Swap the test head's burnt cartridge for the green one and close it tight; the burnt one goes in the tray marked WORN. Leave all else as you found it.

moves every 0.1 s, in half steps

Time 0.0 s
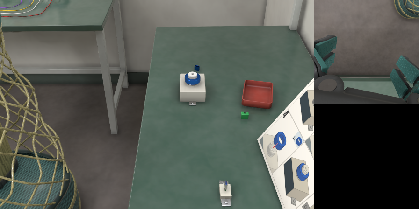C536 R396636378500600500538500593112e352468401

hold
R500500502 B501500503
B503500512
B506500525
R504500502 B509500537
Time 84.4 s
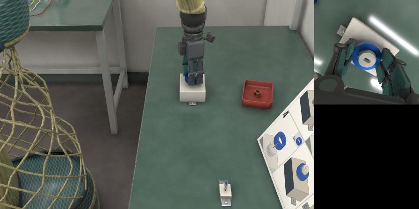C536 R524674522500600500521500402053e491524452

hold
R500500500500526500500
R500500500501568498500e499492504
R500500500501596498500
R500500500501602498500e502488516
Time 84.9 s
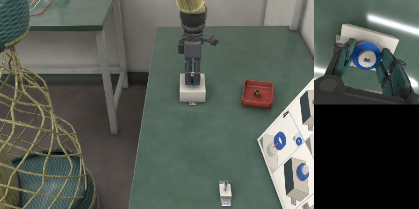C536 R524674522500600500478500403053e492522454

R500500500501602498500
R500500500501602498500
R500500500501600498500e502482523
R500500500499604497500
R500500500499604497500e502476530
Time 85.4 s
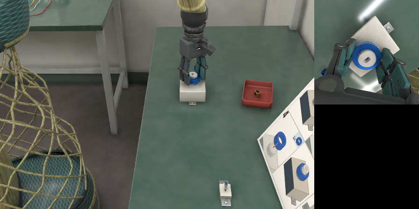C536 R524674522499600500411499455053e492518461

R500500500499606497500
R501500498499606497500e501470542
R501500498499608497500e501470549
R500500500498606496500e502470559
R500500500498606496500
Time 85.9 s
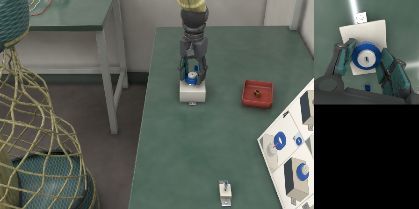C536 R524674522499600501414498551053e493512470

R500500500498606496500
R501500498497606498500
R501500498496606499500e498474578
R501500498496606499500
R501500498496606499500
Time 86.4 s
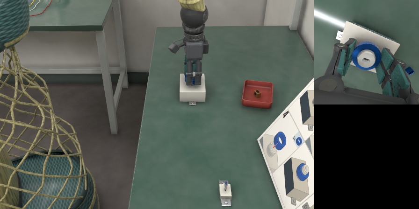C536 R524674522500600501509499600053e492505488

R500500500497606501500
R500500500497606501500e494488566
R498500499497604501500
R500500500497604501500e494494556
R500500500497606501500
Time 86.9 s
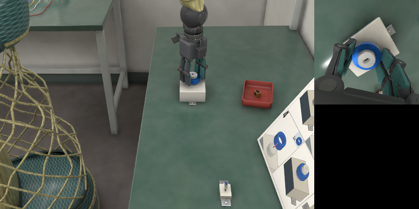C536 R524674522500600501584499554053e491501504

R500500500497588501500
R500500500497546501500
R500500500499514502500
hold
hold
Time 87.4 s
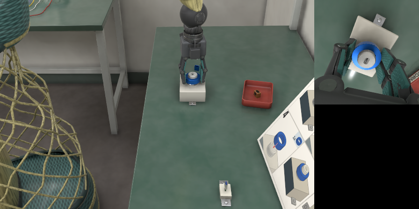C536 R524674522501600500600499505053e490501510

R500500500499494502512
R500500500499488502500
R500500500499468502500
R498500499499444502500
R498498499500418500500e506504458
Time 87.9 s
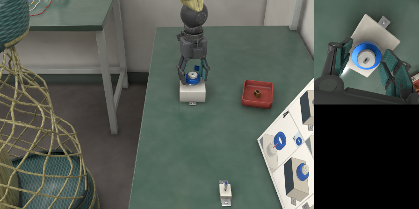C536 R524674522500600500596500529065e490501508

R499498502500400500500
R500500500500392500500
R500500500501390503500
R500500500499392502500e506514430
R500500500500392500500
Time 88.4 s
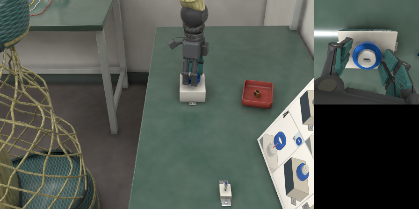C536 R524674522500600500527501596065e492504493

R499500502502390501500
R499498502502390501500
R500500500500392500500e502526432
R499500502500392500500
R499500502500390500500e500530435
